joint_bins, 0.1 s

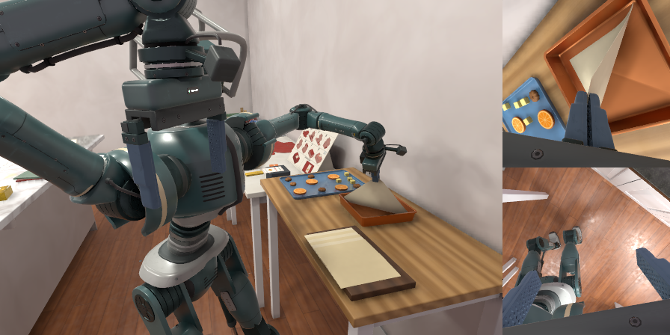R joints 6 135 28 106 -35 102 -148, 294 -295 432, 0 0 -100, 0 -100 0, 110. L joints 127 83 -130 107 -113 93 16, 393 534 147, 5 45 -89, -10 -88 -46, 2. Torso joints 437. Base. Camera 546 -541 563, -51 79 -33, 85 52 -5

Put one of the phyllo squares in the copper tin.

128 127 127 130 127 127 129 255 105 126 142 133 123 125 140 8 130 128 128 128
